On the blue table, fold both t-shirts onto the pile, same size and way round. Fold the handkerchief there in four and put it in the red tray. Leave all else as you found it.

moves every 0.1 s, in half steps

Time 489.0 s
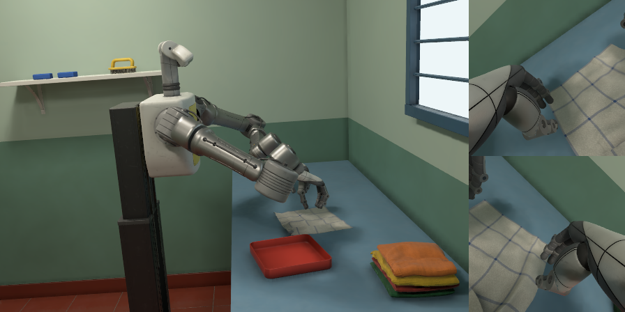C513 R565647662500600500598500521030t515528634i525573636m507574635r489574631e523594569 L560647712500600500401500486030t515473634i525427636m506427635r489426631e516590795

R550502501500500498500e513488511 L543502511500496498500
R548508501e511494513 L539508510500496498500
R548512501e509500515 L539512510500496498500
R550516499e507502514 L540514508500496498500
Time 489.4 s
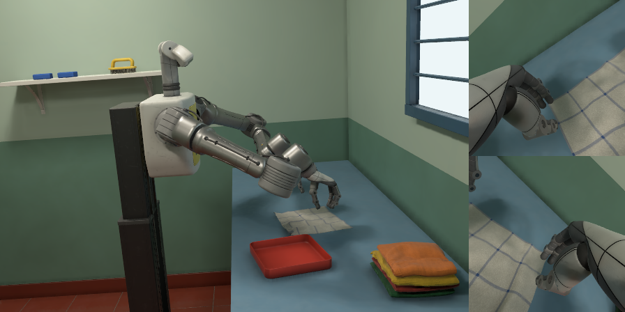C513 R576648663500600500598500521030t515528634i525573636m507574635r489574631e525592571 L569649715501600501401501483030t515473634i525427636m506427635r489426631e517589795

R550520499500500496500e507506516 L537518510500496498500
R548524499e507508518 L535524512500496498500
R544526499e507510518 L533526510498496498500
R540524500e505510518 L529524510
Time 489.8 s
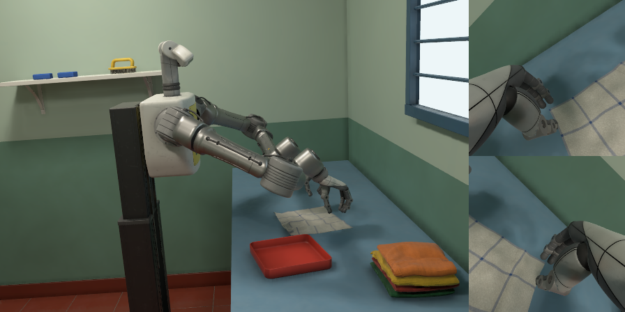C513 R587654663501600500598499521030t515528634i525573636m507574635r489574631e527593575 L578654717501600500402501481030t515473634i525427636m506427635r489426631e517590794

R532520500e505510518 L522520507500498498500
R522514499e503508514 L514514505500498498500
R510508499e502506508 L506508502
R502502500e500504504
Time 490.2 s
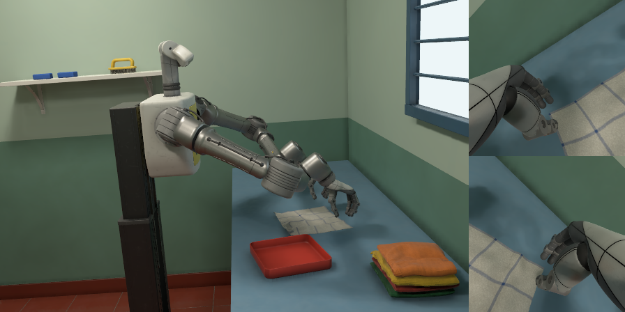C513 R592657663501600500598499521030t515528634i525573636m507574635r489574631e528594578 L581657718502600500402502479030t515473634i525427636m506427635r489426631e517592793

Re500502502 L498500500
hold
Rt500501500i500499500m500499500r500499500 Li500501500
Lt500498500i500502500r500501500
R498502498 L496502500t500494499i500504499m500502500
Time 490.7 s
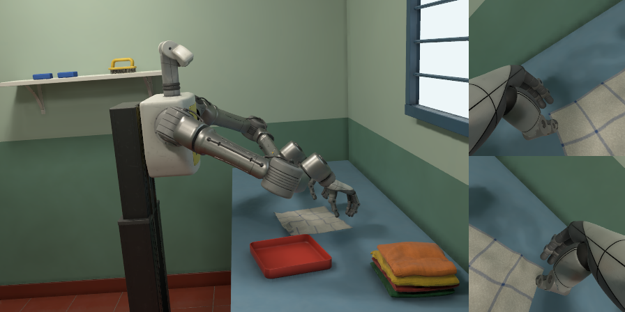C513 R592658663501600500598499521029t515528634i525573636m507573635r489573631e527595578 L582658718502600500402502479029t515472634i525427636m506427635r489426631e517592793

R496506498 L494506502t500499500i500501500m501500500
R494510500 L494510502500502500500i500499500
R494512500 L494512502
R496516500 L492514502502502500500
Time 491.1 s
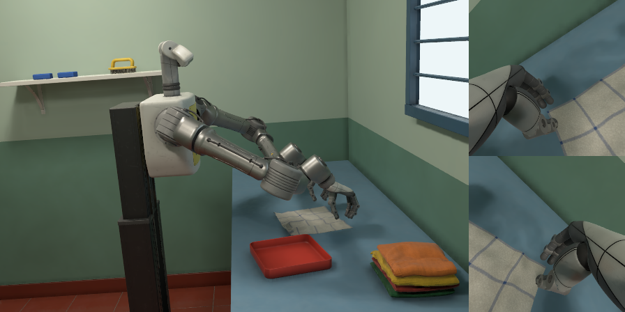C513 R592660663502600500598498521028t515529634i525573636m507573635r489573631e527596578 L581660719502600500402502480027t515471634i525428635m507427635r489427631e516593793

R496516498502498498500 L492516502m499500500
R496516498 L494518502500502500500
R496516498 L496518502
R496518500 L498516500500502500500
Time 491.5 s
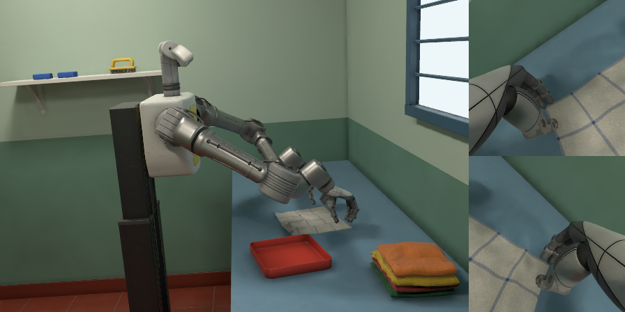C513 R592664663502600501597498522028t515529634i525573636m507573635r489573631e525599578 L580664719502600501402502481028t515471634i525428636m506427635r489427631e515595793

R498516500 L498516500
R500514500 L498514500
R498510500 L498510498e502502496
R498508500 L498506498
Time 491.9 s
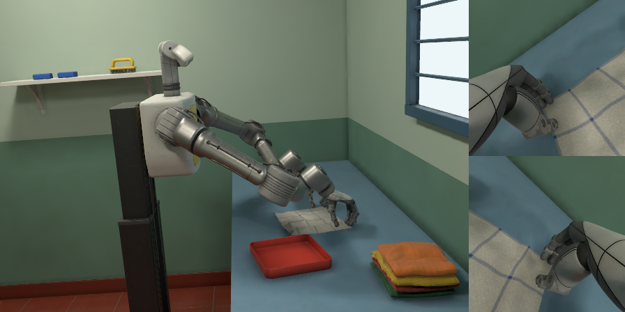C513 R592667663502600501597498522028t515529634i525573636m507573635r489573631e525601578 L580667719501600501402502482028t515471634i525428636m506427635r489427631e515597793

L498502498
hold
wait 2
R498500498 L498500500
R498502500 L498502500
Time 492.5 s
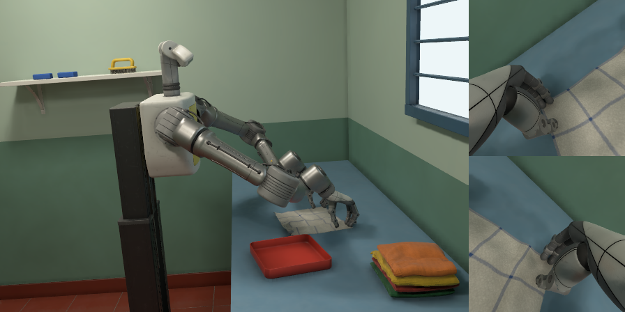C513 R592668663502600501597498522028t515529634i525573636m507573635r489573631e524601579 L580668719502600501402502482028t515471634i525428636m506427635r489427631e515597792

R498502500 L498502500
R498502500 L498502500
R498504498 L498504500
Ri500499500 Lt500501501
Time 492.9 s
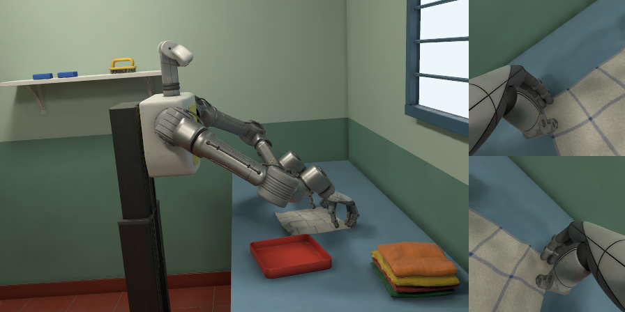C513 R592668663502600501597498522028t515529634i525573636m507573635r489573631e524601579 L580668719502600501402502482028t515471634i525428635m506427635r489427631e515597792

Rr500497500 Lt500498500i500502500m500503500r500502500
R498506500t500505499i500496499m500499500r500494500 Lt500495499i500504499m500502499r500506500
Rt500501500i500498500r500499500 L498506500t501488497i499508498m500504499r500506500
Rt500503500i500498500r500498500 Lt501483495i499510497m500504498r500505500
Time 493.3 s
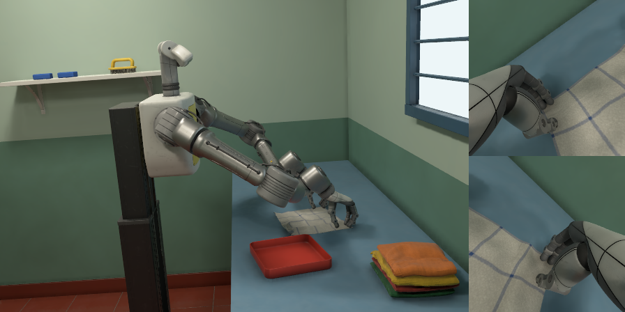C513 R592668663502600501597498522024t515531634i525570635m507572635r489569631e524602579 L580668719501600501402502482022t516468633i525431635m506429635r489431631e515597792

Rt500508498i500496499m500498499r500497500 L500504500t501485496
Rt500500501i500501500m500499500r500501500 Lt500492498m500503500r500502500
R498504498t500502500i500498500r500499500 L498502500t499499501i500501501m500501501
Rt500504499i500497499m500499500r500498500 Lt498503501i500499501r500502500
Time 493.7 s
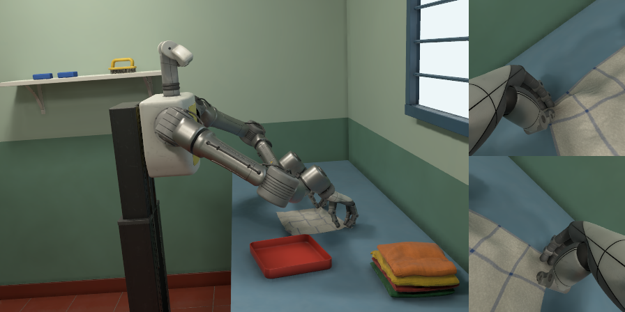C513 R592668663502600501597498522020t516534634i525569635m507571635r489569631e524602579 L580669719502600501402502482003t518455630i524438633m506434633r489434631e515598792

R498504498t500508497i500493498m500497499r500495500 L496504500t498505502r500502500
Rt500505499i500496499 L498506500t498505502i501498501r500503500
R498504498t499500500i500499500m500499500 Lt498511503i501491503m501496502r500494500
R498504500t499496502i500502501m500501501 L496506500t498513503i501489503m501494502r500493500
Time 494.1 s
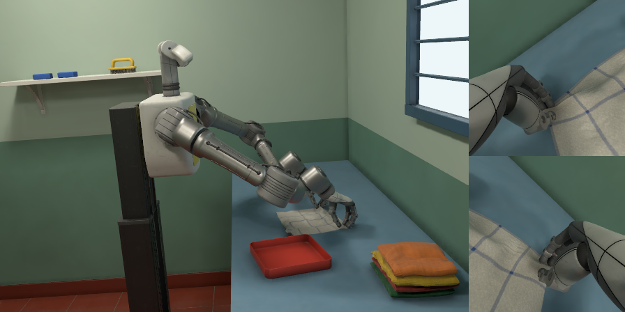C513 R592669663502600501597498522010t517540632i525563634m507568634r489564631e524602579 L580669719502600501402502482007t517459632i524438634m506434634r489436631e515598792

R500498500r500499500 L498500500500500500500t497515503i501487503m501494502
Ri500501501m500500501 Lt498513502i501489502m500495501
Rt499498500r500499500 L500502500t498510502i501492501m500498501
Rt499500500i500499500m500499500r500499500 Lm500501500
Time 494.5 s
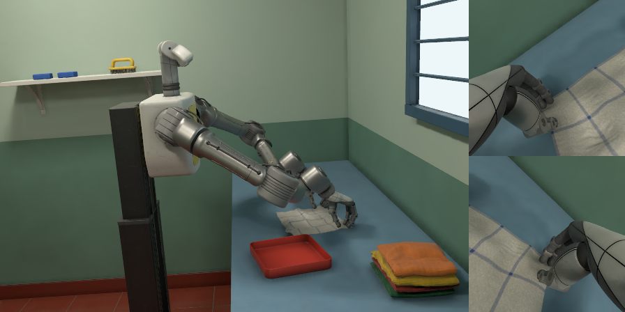C513 R592668663502600501597498522014t516537633i525565635m507569635r489563631e524602579 L580668719502600501402502482027t515470634i525426636m507427636r489429631e515597792

Rm500499500r500498500 Li500498500
Rt499499501r500499500 Li500502499
Li500505499
Lt499505500i500505499
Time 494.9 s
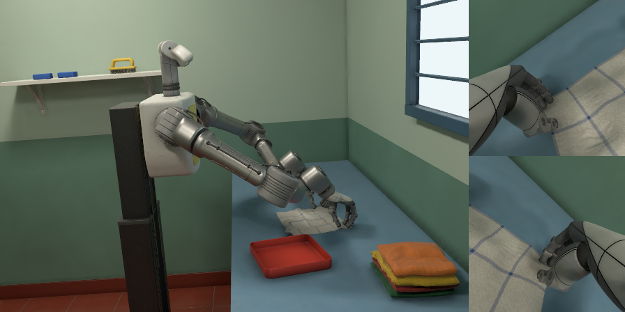C513 R592668663502600501597498522013t516537633i525564635m507568635r489562631e524602579 L580668719502600501402502482026t515471635i525427635m507429636r489429631e515597792

R498502498r500499500
Rt499498500 Lt499504500
L496506500
R498504498t499500500i500499500m500499500
Rt500505499i500496499m500498499 Lt499503501
Rt501511497i499493498m500496499
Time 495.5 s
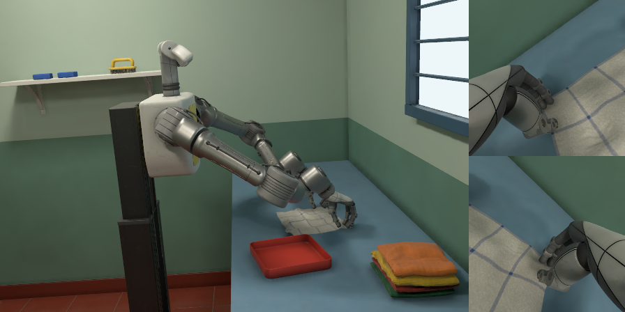C513 R592668663502600501597498522011t517538633i525563635m507567635r489561631e524602579 L580668719502600501402502482025t515471634i525429635m507429636r489429631e515597792

Rt501512496i499493498m500496499 L498508500m499501499
R498504500t500508498 Lt499503501
R498504500t499502499i500498500r500499500 L496506500t500502501
Rt499499500i500499500
Rt499497501i500500501m500501501r500498500
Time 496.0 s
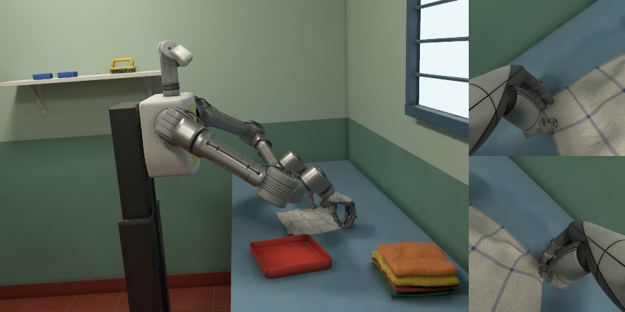C513 R592669663503600501597497522001t518544631i524559634m507563634r489560631e524602579 L580668719502600501402502482024t515470635i525429635m506430635r489429631e515597792

Rt499496502i500502501 Lt500502500
R498506500t499496502
L498506500
R498504498t499496502i501502501m500501501
Ri501502501 Lt500501501
Rr500499500
hold
Rm500499500r500498500
hold
Lt500501500
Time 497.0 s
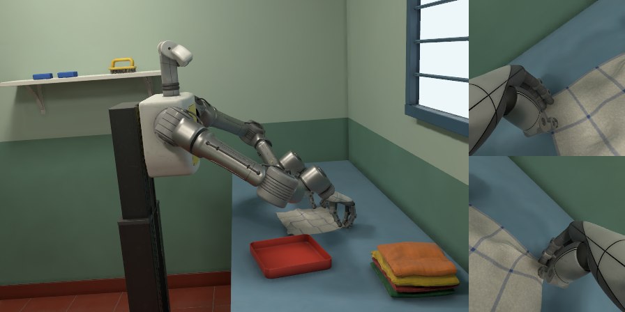C513 R592669663502600501597497522003t517543633i525560635m507563635r489557631e524602579 L580668719502600500402502482024t515470634i525429635m506430635r489429631e515597792

hold
hold
R498504498 L498504500
hold
L498506500
Lt500499500
hold
hold
R498506500
hold
hold
R498504498
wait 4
R498506500 L498504500
hold
L500506500
R498504498
hold
Lt500499500
hold
hold
hold
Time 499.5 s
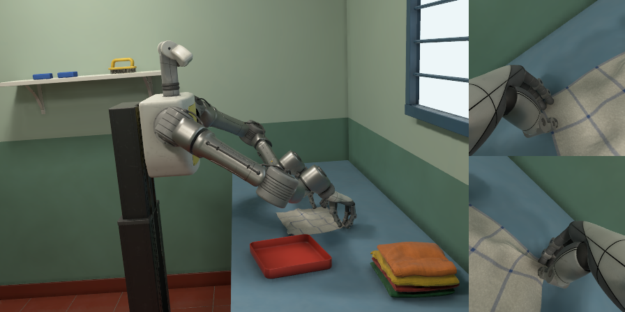C513 R592668663502600501597497522003t517542633i525560635m507563635r489557631e524602579 L580668719501600500402502482023t515469634i525429635m506430635r489429631e515597792

Lt500498500
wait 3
L498504500
Lt500498499
L498506500
Lt501496500i500501501m501501501r500503500
Rt499496501r500502500 Li500504500m501504500r500504500
Ri500502500r500505500 L500506500i500505500
Ri500503500r500507500 Lt500495499i499504499m500502500r500504500
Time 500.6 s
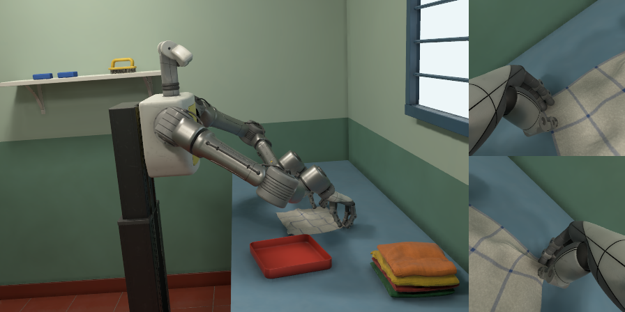C513 R592668663502600501597497522004t517542633i525561635m507563635r489559631e524602579 L580668719502600500402502482020t515469635i525432635m507433635r489433631e515597792

R498506500t499495502i500503501m500500501 L500506500t501487496i499506498m499502499r500505500
Rt499494502 Lt502481494i499508497m499504498
Rt499497501i500499500m500499500r500498500 Lt501483495
R496504498t500501500r500496500 Lt500491497
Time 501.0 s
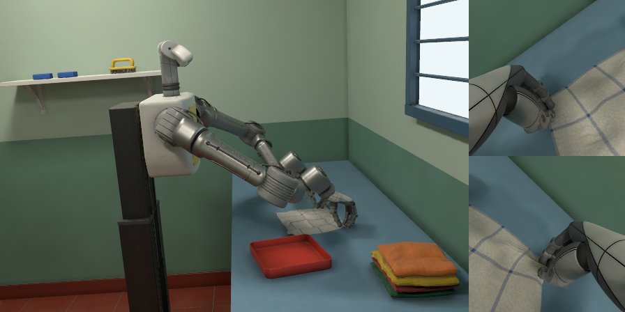C513 R592668663502600501597497522005t517541634i525562635m507563635r489564631e524602579 L580669719502600501402502482000t518453630i524440633m506437633r489438631e515598792

R496504498t500508498i499495498m500498499r500494500 L498502500t499497499m500501500r500501500
Rt501513496i499493498m500496499 Lt497513504i501493502m501496502r500498500
R498498500t501512496i499493498 L498498500t498511505i501496503m501499503
Rt500510496 Lt498506503i500495502m500497502r500501500
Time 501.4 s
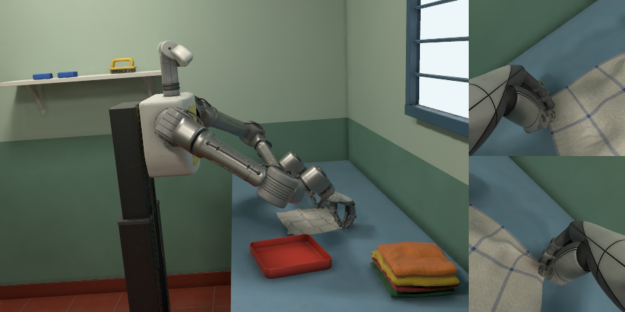C513 R592668663502600501597498522000t518546633i524560635m507560634r489558631e524602579 L580669719502600501402502482005t517457632i525437634m507436634r489437631e515598792

Rt500510496i499493498m500497499r500498500 Lt500495499i499502500m500501500
Rt500510496 Lt501486495i499508497m500504498r500504500
Rt500510496 Lt501487496i499508498r500503500
Rt500507497i499495498m500499499 Lt498509503i501497502m500499501r500499500
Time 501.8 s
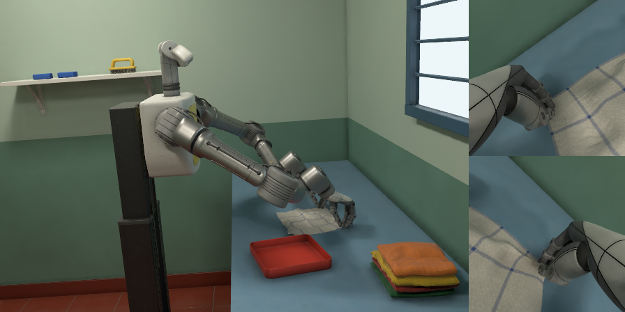C513 R592668663502600501597498522000t518546633i524560635m507559634r489556631e524602579 L580669719502600501402502482000t519451631i524440634m507439633r489440631e514598792

Rt500504499i500496499m500499500 Lr500496500
Rt500502499i500498499m500500501 Lt498512503i501493502m500495502r500494500
Rt500501500i500499500m500501501 L498498498t498513502i501489502m500494501r500492500
Rt499500500 L498496500t497518501i501484501m500491500r500491500
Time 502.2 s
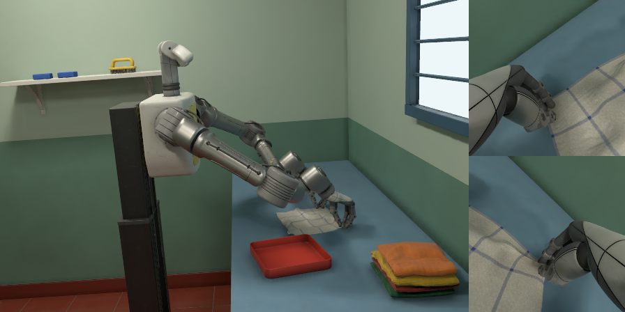C513 R592668663502600501597498522000t518545633i525560635m507559635r489556631e524602579 L580668719502600501402502482008t517460634i525436635m507435635r489434631e515598792

Rt499499501 L498492500t497519500i500483500m500491500r500491500
Rr500499500 L498488500t497516499i500487499
L498486498t499505500i500499500
L498488496t501497500i500505500
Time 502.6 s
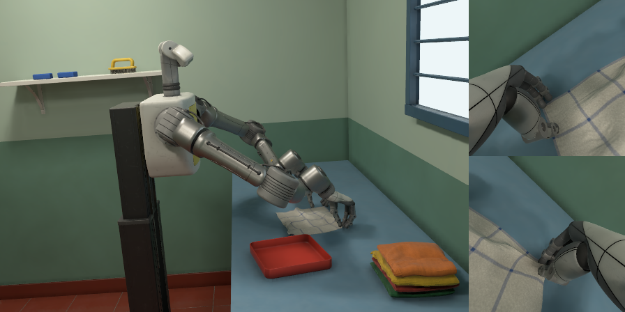C513 R592668663502600501597498522000t518544634i525560635m507560635r489555631e524602579 L580667719502600501402502482040t514479634i525419635m507426635r489426631e515597792

Rt500499500 L499490490t501494500i500507500
L499494486t501495500
L499498486
L499502490
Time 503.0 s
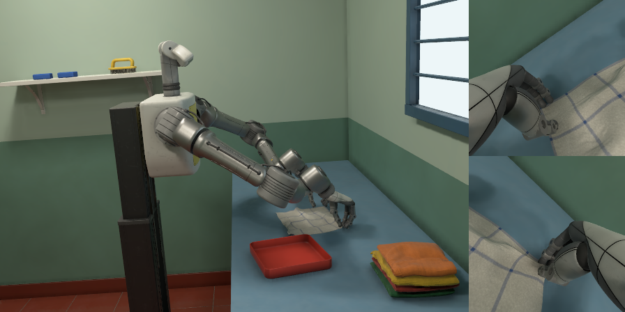C513 R592668663502600501597498522000t518544634i525559635m507560635r489555631e524602579 L580666717502600501402502482031t515473634i525426635m507426635r489425631e516597791

L498506494
L498508498
L498508498
L498506500
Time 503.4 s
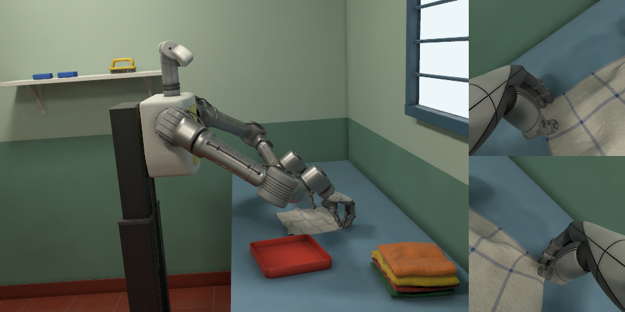C513 R592668663502600501597498522000t517544634i525559635m507560635r489555631e524602579 L580667716502600501402502482031t515473634i525426635m507426635r489425631e516598790

L498504500
hold
L498498498
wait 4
L498498498
hold
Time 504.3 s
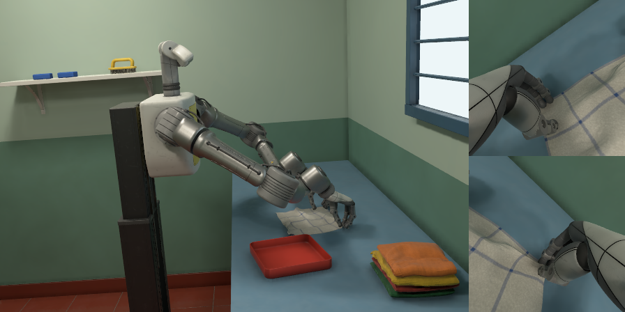C513 R592668663502600501597498522000t517544634i525559635m507560635r489555631e524602579 L580668716502600501402502482031t515473634i525426635m507426635r489425631e516599790

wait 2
L498496500
L496494500
L494492500
L492494500
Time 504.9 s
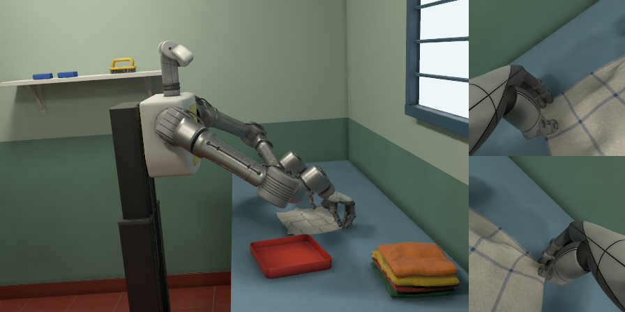C513 R592668663502600501597498522000t517544634i525559635m507560635r489555631e524602579 L580667716502600501402502482031t515473634i525426635m507426635r489425631e516599790

L492496500
L492500498
L492502498
L492502498
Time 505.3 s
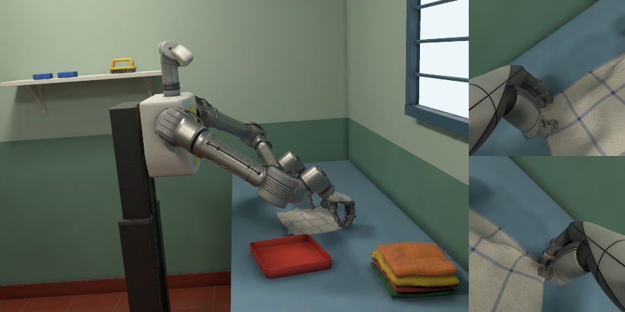C513 R592668663502600501597498522000t518544634i525559635m507560635r489555631e524602579 L579667716502600501402502482031t515473634i525426635m507426635r489425631e515599790

hold
hold
hold
Rt500503499i500498499m500499499 L498500500
R498500498t501509497i499495498m500497499 L498502500
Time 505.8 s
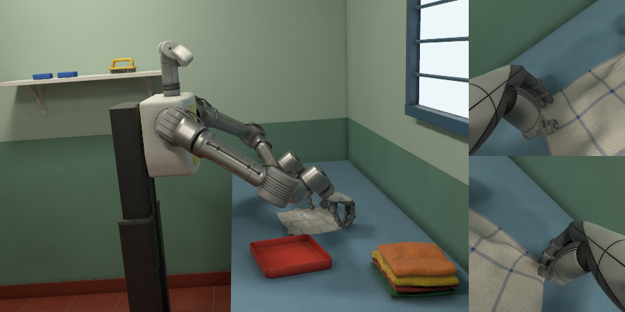C513 R592668663502600501597498522000t518544634i525559635m507559635r489555631e524602579 L578668716502600501402502482031t515473634i525426635m507426635r489425631e515599790

R498502498t501515494i499492497m500496498 L498504500
Rt501515495 L498506498
Rt501514495i499491497 L498506498
R500502500t501514495
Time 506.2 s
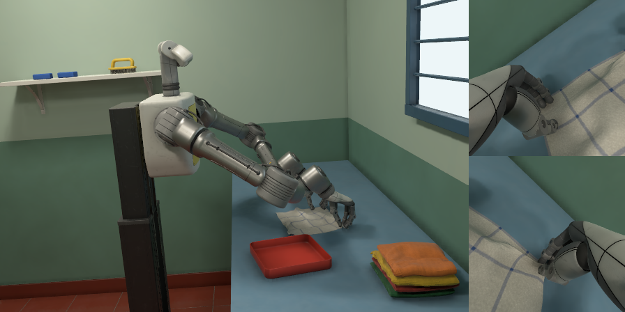C513 R592668663502600501597498522000t518546633i525559635m507559634r489555631e524602579 L578668716502600501402502482030t515472634i525426635m507426635r489425631e515600790

Rt501514495m499496499 Lt500498500i500502500m500501500r500503500
Rt501514495r500499500 L500504500t500494499i499504499m500502499r500506500
Rt501514495 Lt501488498i499507499m500504499
Rt501514494m500496498 Lt501484496i499509498m500505499r500504500
Rt501514494r500499500 Lt501486496r500502500
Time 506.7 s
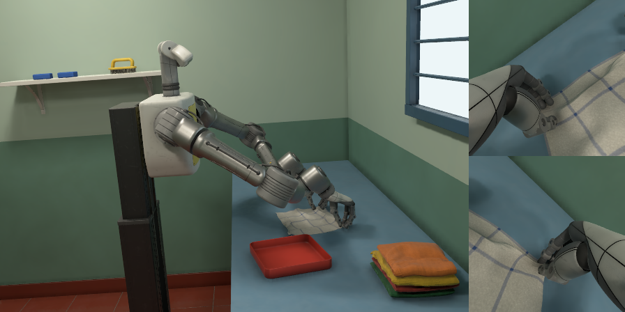C513 R592668663502600501597498522000t518546634i526559635m506558635r489554631e524602579 L578669715502600500402502482016t516463632i524432634m507430634r489431631e515600790

Rt501514494 Lt500490497i500506498m500504499r500503500
Rt501515494 L498502500t499495499i500504499m500503499r500503500
Rt501515495 L498502500t499499500i500502500m500503500r500503500
R498500498t501515495 L498502500t498502501i500500501r500502500
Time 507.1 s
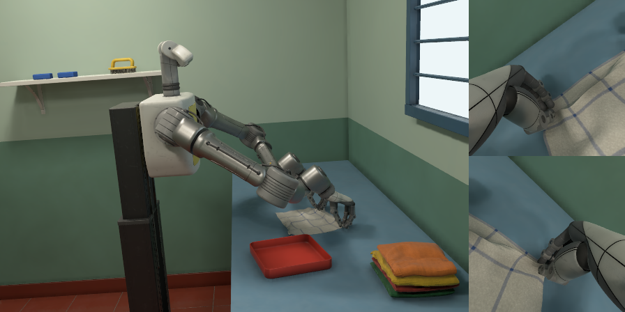C513 R592668663502600501597498522000t518546633i526559635m506558635r489554631e524602579 L578669715502600501402502482003t518455630i524438633m507434633r489434631e515600790

Rt501515494 L498504500t498504502i500499501m500501501r500502500
R498502500t501514494i497490496 Lt498506502i500498501m500500501r500502500
Rt501514494 Lt498506502i500497501r500502500
Rt501515494 Lt499504501r500502500
Rt501515494
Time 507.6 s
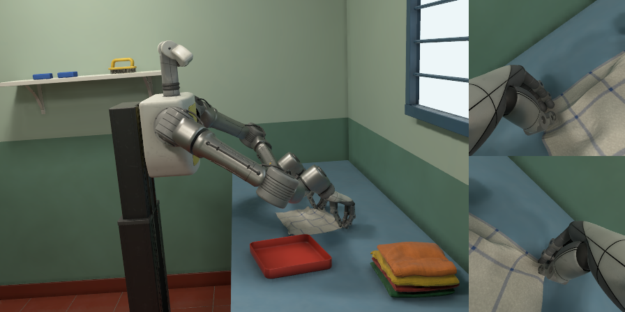C513 R592668663502600501597497522000t518547634i525559635m506558635r489554631e524602579 L578669715502600501402502482007t517459632i524438633m507435634r489438631e515600790

Rt501515494 L498502500t499499500i500500501m500501500
Rt501515494 Lt500493499i500503500m500502500
Rt501515494 L498504502t500491497i500504499m500503499
Rt501515494 Lt500491497i500505498m500503499r500501500
Rt501515494 Lt500494498i500504499m500503500r500502500
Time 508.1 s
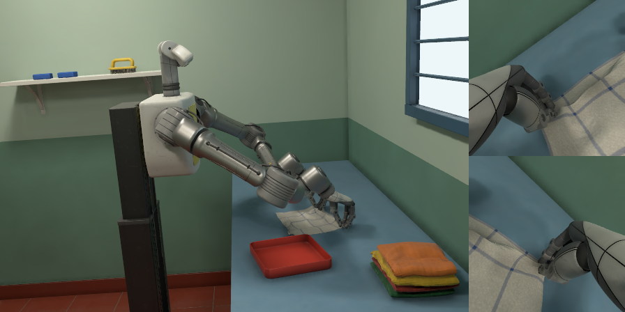C513 R592668663502600501597497522000t518547634i525559635m506558635r489554631e524602579 L578669716502600500402502482000t518452630i524441633m507438633r489439631e515600790

Rt501515494 Lt499496499
Rt501515494 Lt499496499
Rt501515494 Lt499495499i499504500m500502500r500502500
Rt501515494 L498504500t499495498i499504499
Rt501515494 Lt500494498m500503500r500502500
Rt501515494 Lt500493498i499505499r500502500
Rt501515494 Lt500493498
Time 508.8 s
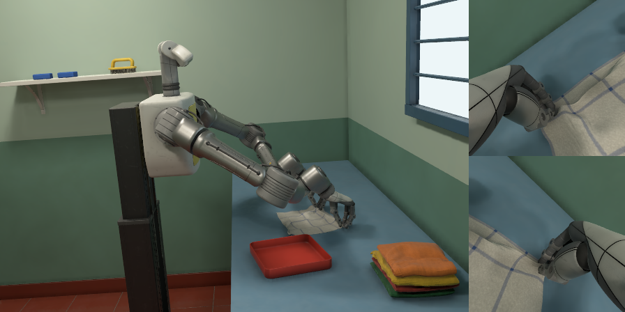C513 R592668663502600501597497522000t518547634i525559635m506558635r489554631e524602579 L578669715502600500402502482000t518452631i524442634m507441634r489442631e515600790

Rt501515494 Lt500493498m500502500
Rt501514494 Lt500492497i500506498r500502500
Rt501514494 Lt500491497
Rt501515494 Lt500491497m500502500
Rt501515494 Lt500491497i499506498m500502499
Rt501515494 Lt500491497i499507498r500501500
Rt501515494 Lt500490496
Rt501515494 Lt500490496
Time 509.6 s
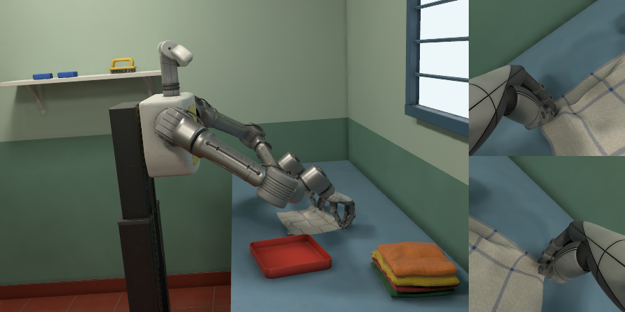C513 R592668663502600501597497522000t518546633i525559635m506558635r489554631e524602579 L579669716503600500402503482000t518452632i525443634m506444633r489446632e515600790

Rt501515494 Lt500490496m499502499r500501500
Rt501515494 Lt500490496
R500500498t501515494 L496504498t500490496
R498496498t501515494 L496502498t500490496
R498490500t501515494 L498496498t500490496i498507497
R496484500t501515494 L498490500t500490496
R494480500t501515494 L498482500t500490496
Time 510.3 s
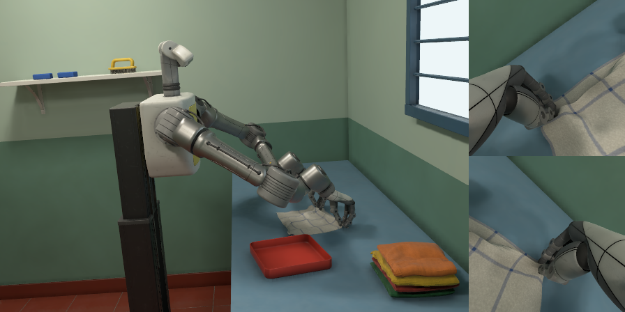C513 R592667663502600501597498522000t518546633i525559635m506558635r489554631e524601579 L578668716502600501402502482000t518452632i525442635m506444633r489446632e515600790

R492476500t501515494 L496476498t500490496
R494478502t501515494 L496478498t499505503i500501501m501499502r500503500
Rt501515494 L498488500t499503503i500503501m501501502
Rt501515494 L498496500t499503502i500502501m501499502r500498500
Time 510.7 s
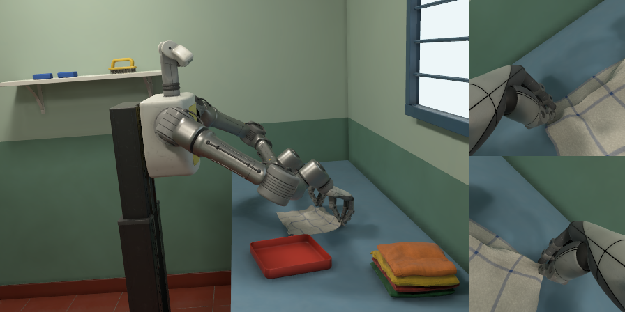C513 R591663663502600501597498522000t518546633i525559635m506558635r489554631e525600578 L578664715502600501402502482000t518455634i525442636m506444635r489448632e515598791

Rt501515494 Lt500494498i499505498m500502499
Rt501515494 Lt501489496i499507497m500504498
Rt501515494 Lt502483494i498511496m499506498
Rt501515494 Lt501491497i499507498m500503499
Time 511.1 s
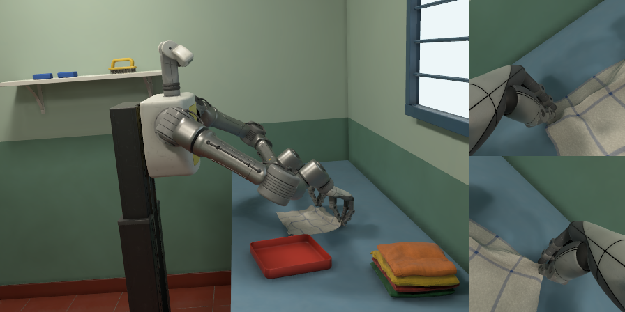C513 R591663663502600501597498522000t518546633i525559635m506558635r489554631e525600578 L578664715502600501402502482000t518453634i525444636m507446635r489445632e515598791

Rt501515494 L498498500t500494498i499505498m500501500r500499500
Rt501515494 L500496502500502498500t499504499i500497499m500493500r500493500
Rt501515494 L500496502500504498500t498514500i500487500m500487500r500488500
Rt501515494 L500496504500506496500t497517500i500487500m500489500r500490499
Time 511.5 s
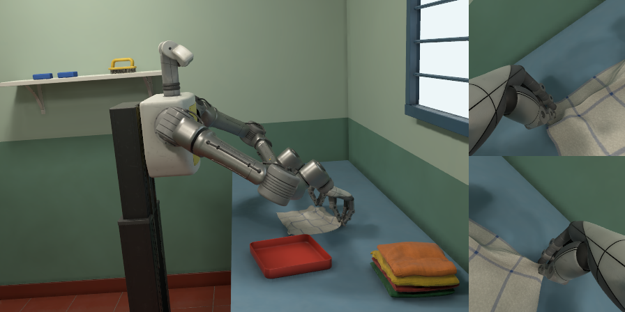C513 R591663663502600501597498522000t518546633i525559635m506558635r489554631e525600578 L578664716503600501401503483000t517457633i525441635m507440635r489439632e515598791

Rt501515494 L500498504500506496500i500488500m500489500r500490500
Rt501515494 L502502504t499506501
Rt501515494 L502506504t500501500
Rt501515494 L500506502r500498500
